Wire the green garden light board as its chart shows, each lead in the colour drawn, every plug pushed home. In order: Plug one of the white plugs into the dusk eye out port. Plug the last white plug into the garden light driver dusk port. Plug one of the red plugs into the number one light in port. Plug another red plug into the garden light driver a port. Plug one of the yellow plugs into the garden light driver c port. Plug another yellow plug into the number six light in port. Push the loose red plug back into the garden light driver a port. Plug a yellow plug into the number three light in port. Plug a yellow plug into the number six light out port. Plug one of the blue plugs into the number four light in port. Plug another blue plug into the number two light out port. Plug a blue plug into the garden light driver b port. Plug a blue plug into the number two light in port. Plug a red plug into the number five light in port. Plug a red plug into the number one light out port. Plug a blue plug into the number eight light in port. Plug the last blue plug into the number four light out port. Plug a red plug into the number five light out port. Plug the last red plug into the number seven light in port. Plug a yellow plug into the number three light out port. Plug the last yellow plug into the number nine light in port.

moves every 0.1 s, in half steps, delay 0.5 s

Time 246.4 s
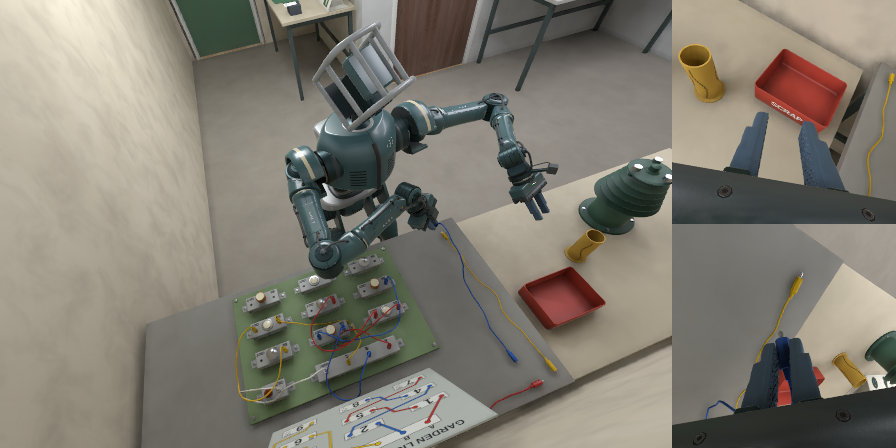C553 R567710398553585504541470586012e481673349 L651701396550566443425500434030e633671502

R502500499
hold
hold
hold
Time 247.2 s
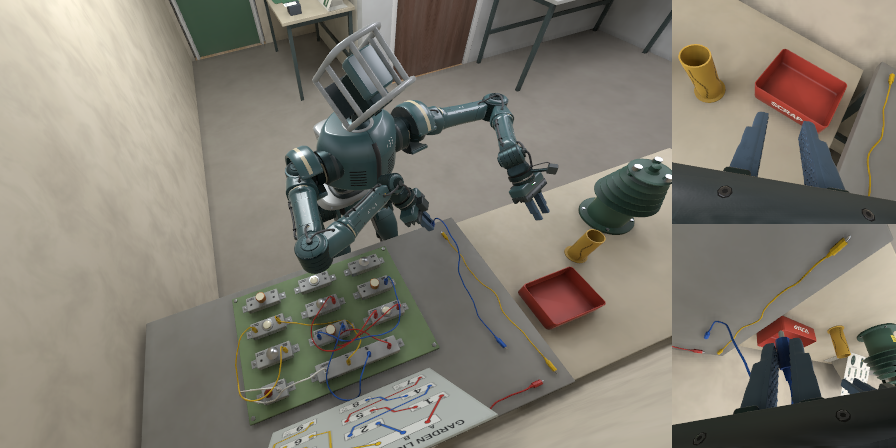C553 R562700391563576482528500596012e474661348 L651701396550566443425500434030e633671502

B483486464
B475480448
B469475437
R498500501499500498500 B467474432
B467474432
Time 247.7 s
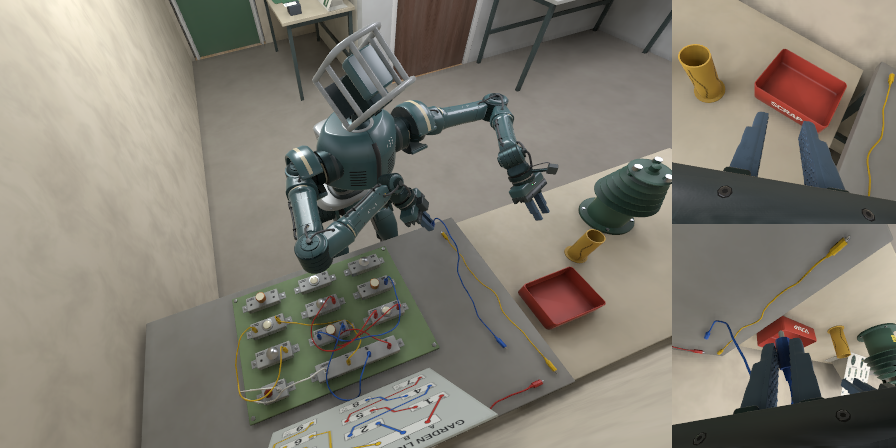C553 R562700390562576482528500596012e473661348 L650701396549566443424500435030e633671502

B470477438
B476480449
B483486464
B492493481
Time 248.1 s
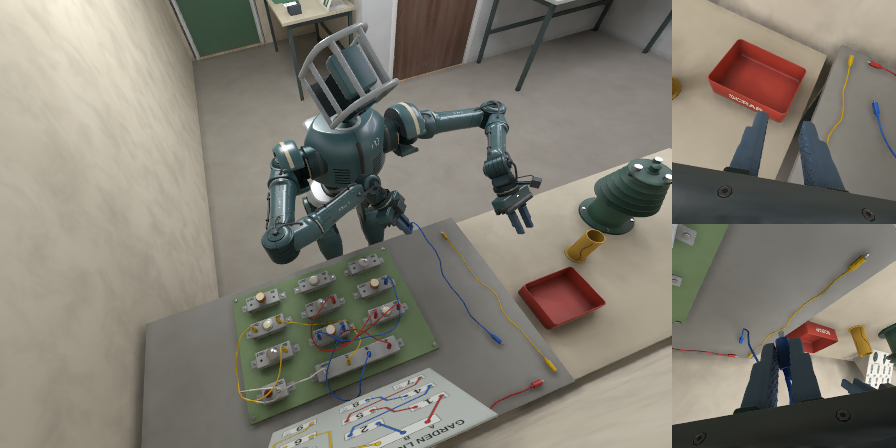C553 R540700388559576474541500591012e447661357 L629701381541566437416500445030e626671488

hold
hold
R502500499
hold
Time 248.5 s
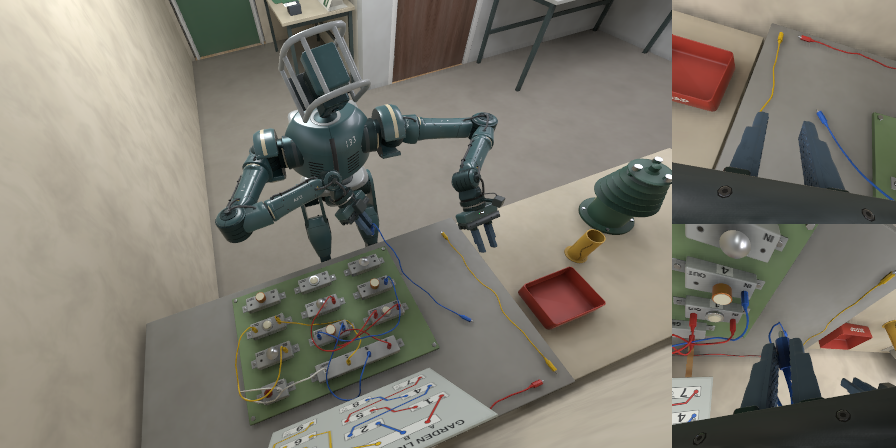C553 R511700389554575463557500583012e414661376 L597700366529566431408500461030e614671472

hold
hold
L489524474501488502497
L476548449503474501500
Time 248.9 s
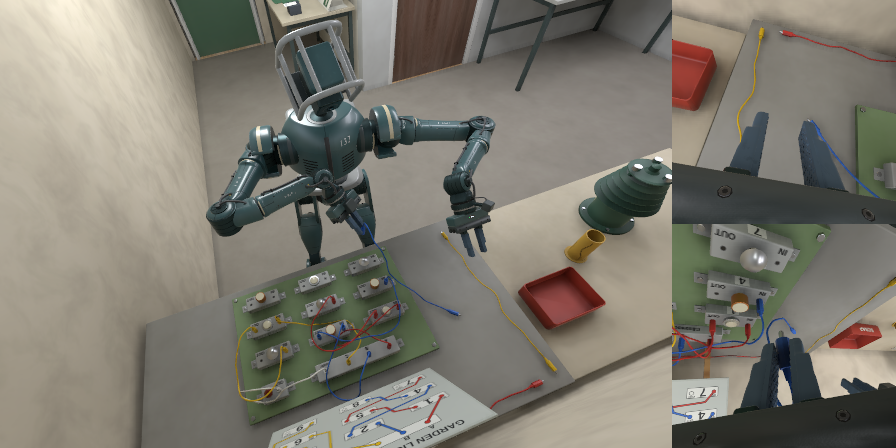C553 R507700389553576461559500581012e409661380 L592701364527566430407500464030e612671469

L466568429504460502500
L465572425502450503500
L465578425500442500500
L464578426499440498500
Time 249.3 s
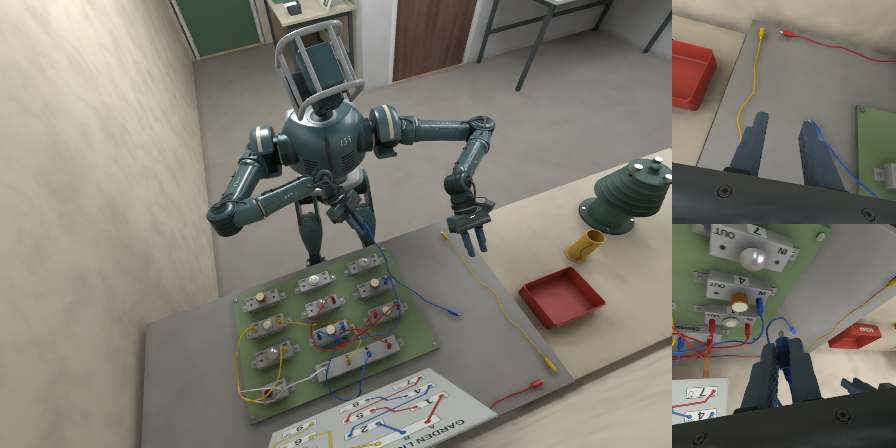C553 R507700389553575461559500581012e409661379 L592701364527566430407500464030e612671470

L465582432498446497500
L470582443495456496500
L481582465496474498500
L492574484499488498500
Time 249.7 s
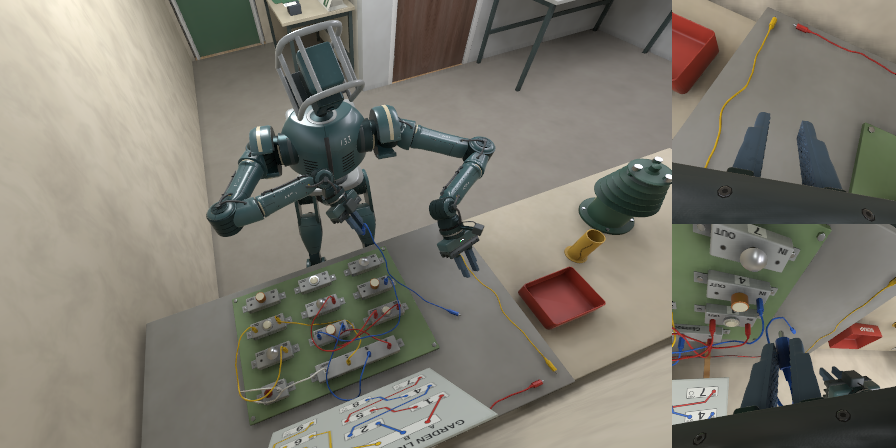C553 R507700389553575461559500580012e409661379 L586713351542568440419500442027e606679446

L500548496499496498500
hold
L500502500
hold
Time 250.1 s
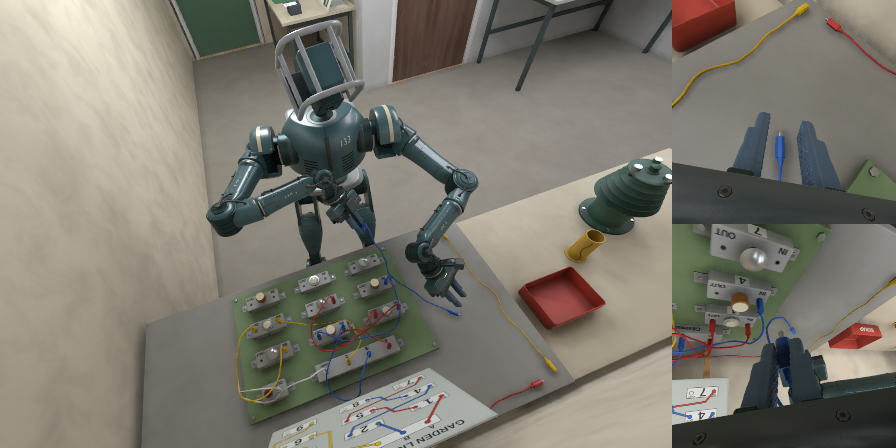C553 R507700389553575461559500580012e409661379 L579730338563566460446500416027e587689422

hold
hold
L500512507500496500500
L501524513500492500500
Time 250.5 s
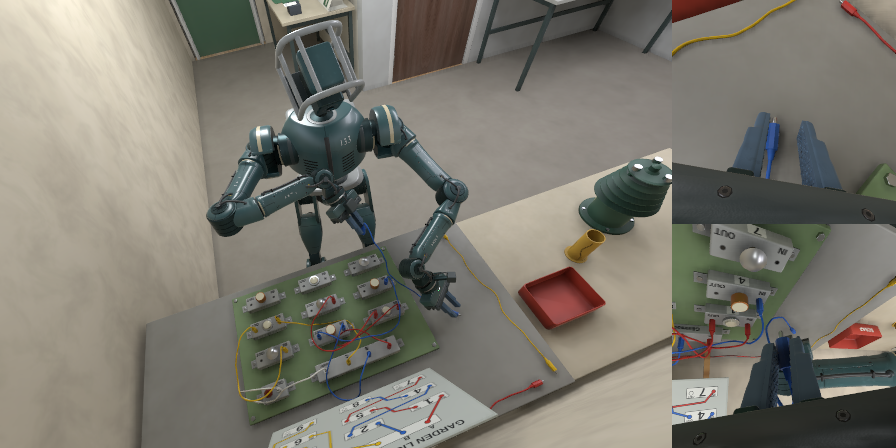C553 R507700389553575461559500581012e409661379 L578740336566565463451500413027e582694419

L502532511
L500530504
L498526501
L500516500500498500500
L500508500
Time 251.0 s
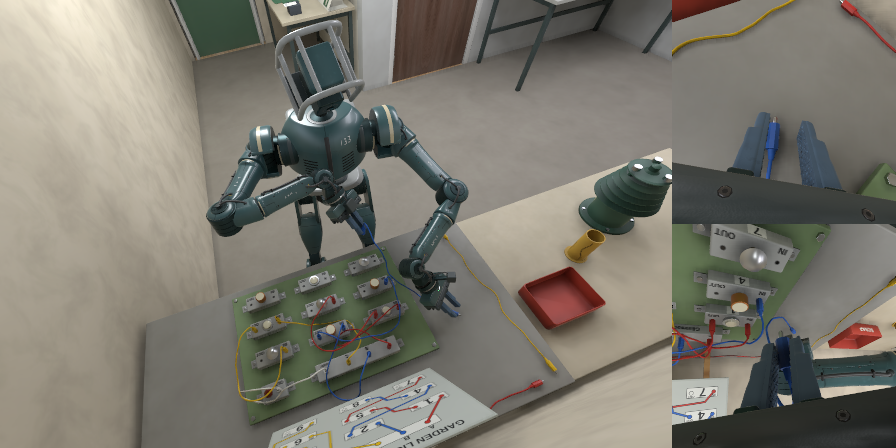C553 R507700389553575461559500581012e409661379 L578741336566565464452500412027e582694419

hold
hold
L500504500
L500506500
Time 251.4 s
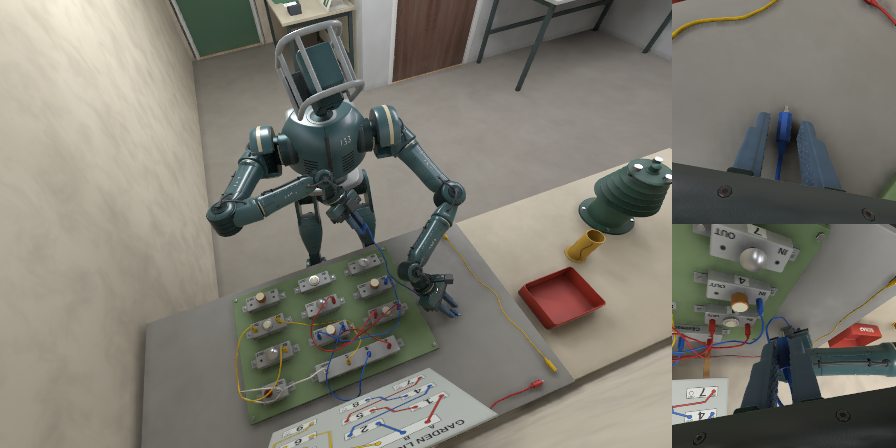C553 R507700389553575461559500581012e409661379 L578747338567565466454500411027e581697419

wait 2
Le504484495
L500508500501502502500e507466489
Le505458485
Le502456485
L499510503e498456482
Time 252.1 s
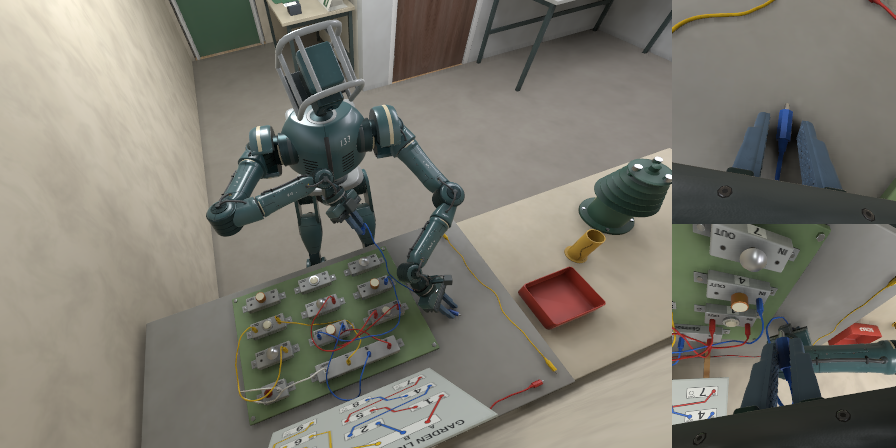C553 R507700389553575461559500581012e409661379 L578748338568565466455500411027e580698419

Le496458482
L499510503502500503500e493456481
Le491456482
L499512503e485456479
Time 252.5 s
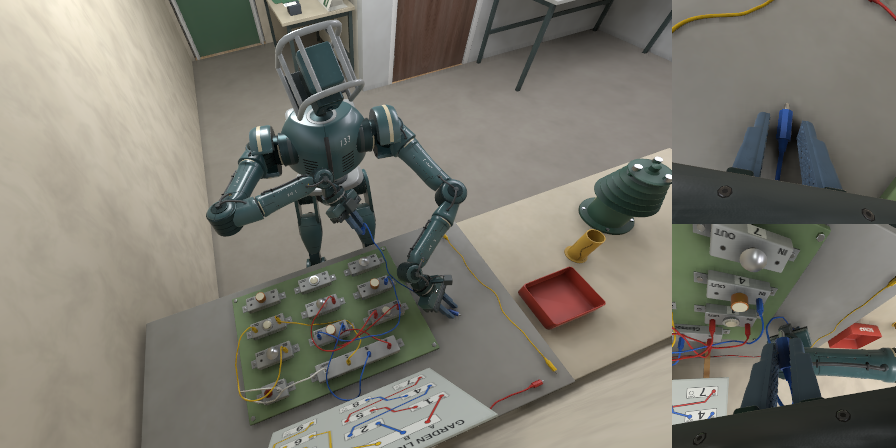C553 R507700389553575461559500581012e409661379 L578748337568565465455500411028e581692417

Le484456482
L500512504e487468487
hold
hold
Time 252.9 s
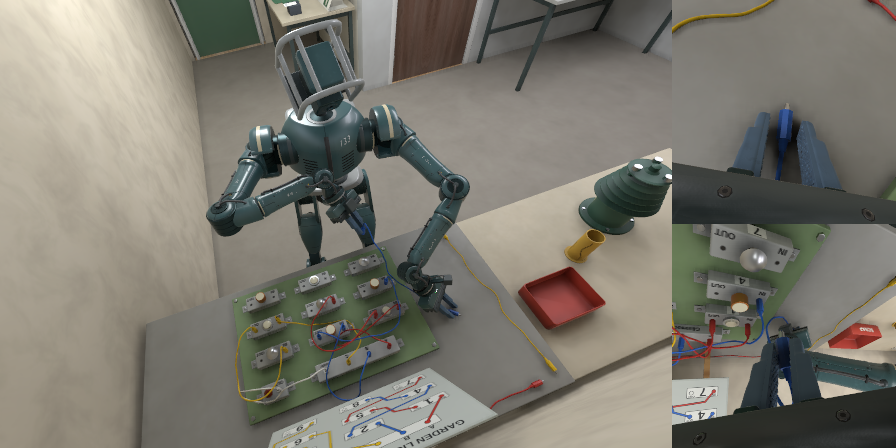C553 R507700389553575461559500581012e409661379 L578748337568564465454500411027e580683413

hold
L500512504502498503473
hold
L499512503
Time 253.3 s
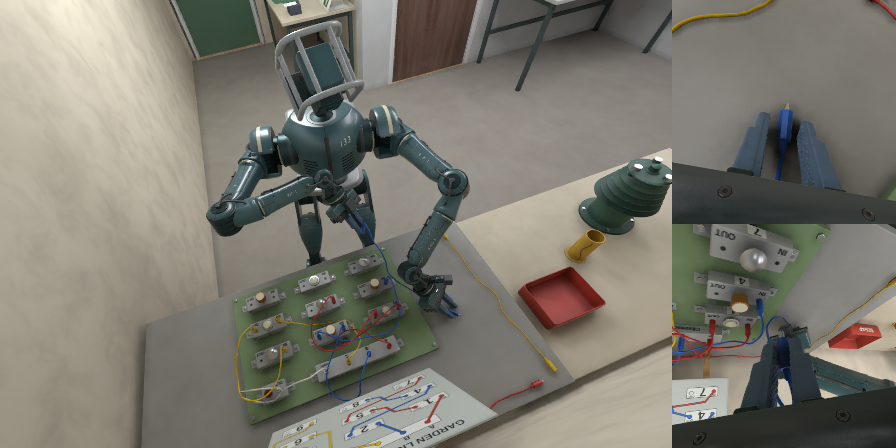C553 R506700389553575461559500581012e409661379 L578748337568565465454500411027e577674410

hold
hold
L499512498501502502500
L499500498
L499466498
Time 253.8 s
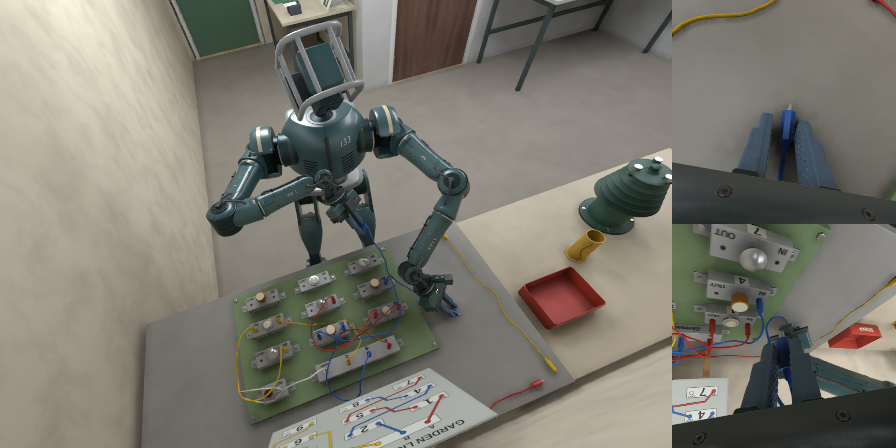C553 R507700389553575461559500581012e409661379 L578748338568565466455500411018e577673410

R491500494500502500500 L499422498498498504500
R464500480501508502500 L496390500487490510500
R435500463504516502500 L489382502478482518500e526438524
R415502449504526502500 L480384503471476525500
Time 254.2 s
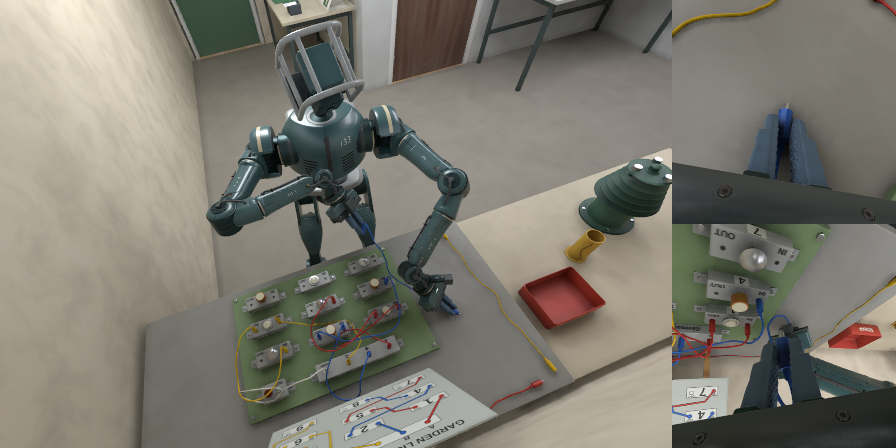C553 R507700390553575461559500581012e409661380 L578748338568565466455500411012e577673410

R403506442505534504500 L470388504466470533500
R399516440503540505500e422504529 L460398508464466536500
R403532442502544503500e438510529 L451404509463464539500
R421560452501544502500 L442414512463462539500
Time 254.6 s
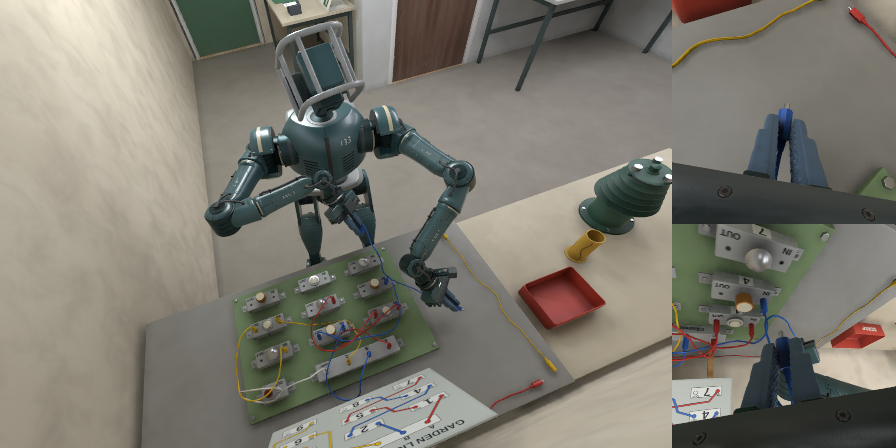C553 R504700387552576460561500579012e406661380 L578734338566566465457495410012e581666413

R442584467501540502500 L434422515464460541500
R470596481501534502500 L425436516466458544500
R486594492498526501500 L417448518467458546500
R497584499498514501500e517544494 L409464521469456545500e483494487
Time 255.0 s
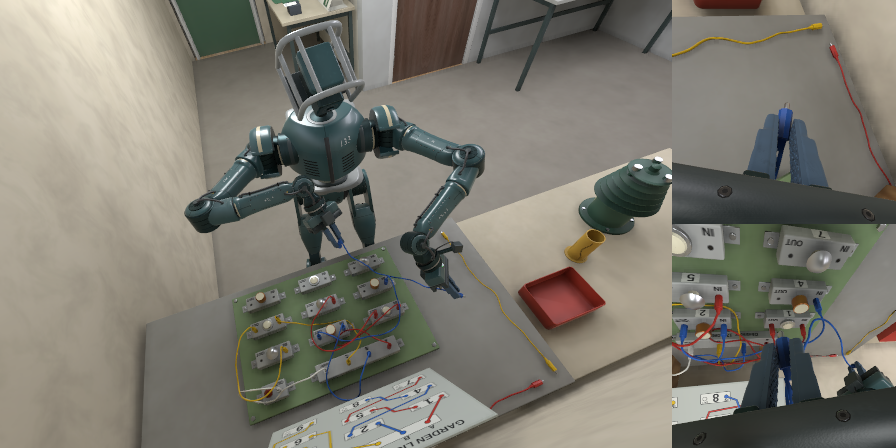C553 R485702376540578452577499563012e389662385 L572711339558571461480466408012e586656418

R500564500500506500500 L406480523470456547500e477496481
R500534500 L403492522473456547500e475504478
L401506523476456548500e473514475
L401520523478454549500e469520472
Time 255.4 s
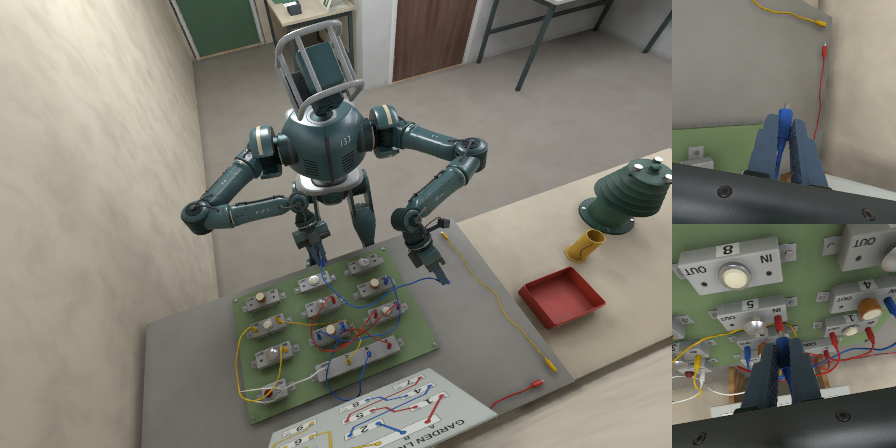C553 R472714369526579444591500542012e384671388 L560696341549576457513445418012e586652418

L404534524479454550500
L412554521481456549500
L422572518484456547500
L434588515488458545500
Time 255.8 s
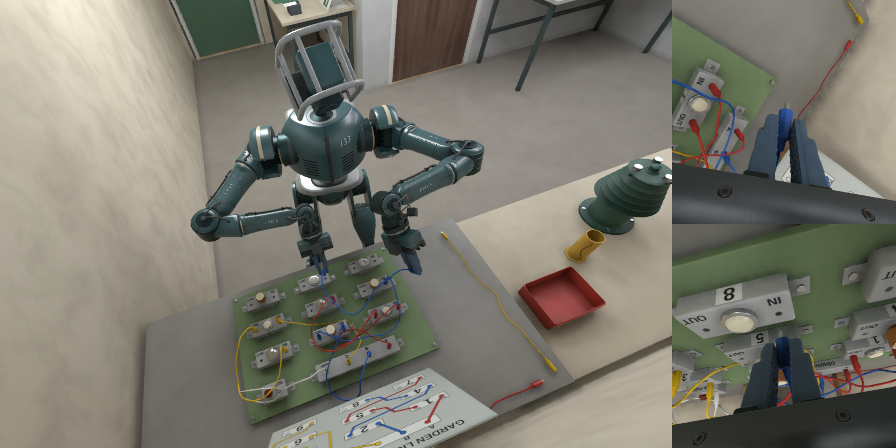C553 R471731368520579442595500533012e387678387 L538689346535581453560442446012e581651415

L445598513490460544500
L460602511491466539500e497572499
L474598507493474530500e500562504
L486586504497484518500
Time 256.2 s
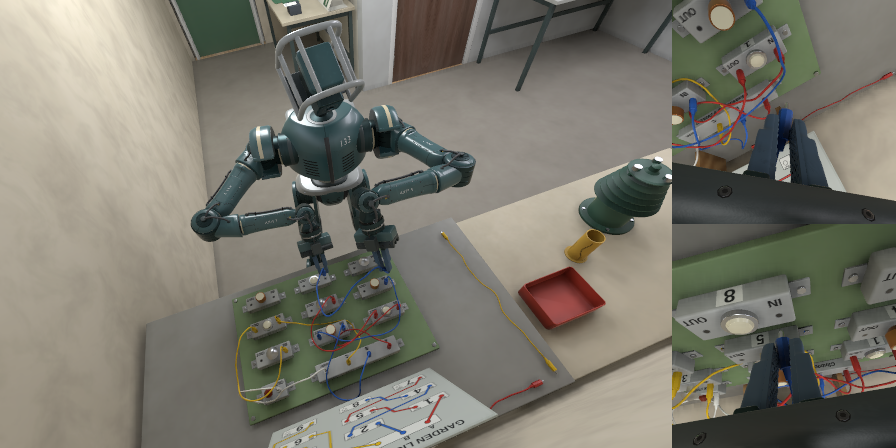C553 R471731368520579442595500533012e387678387 L521694351524583450587459474012e575658409

L496570500499492510500
L500538500
hold
hold
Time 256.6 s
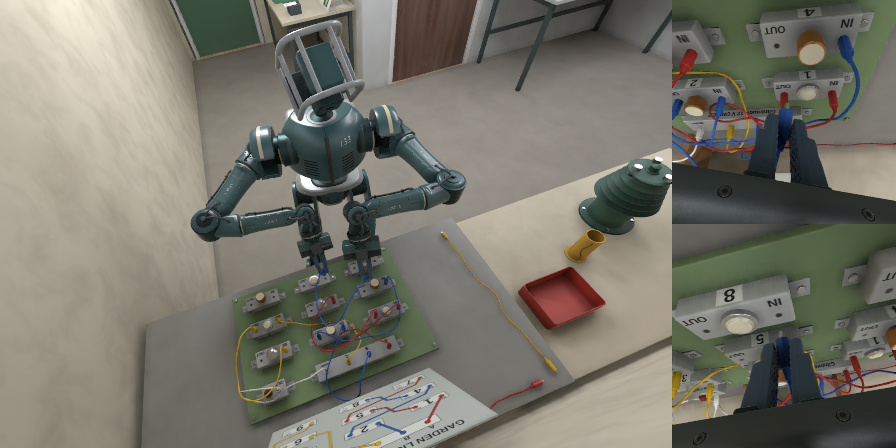C553 R471730368520579442595500533012e387678387 L507716354512585448599491508012e572673406

hold
hold
R500514500495500496500 L499510503486500499500
R500528500490500492500 L499520506476500499500
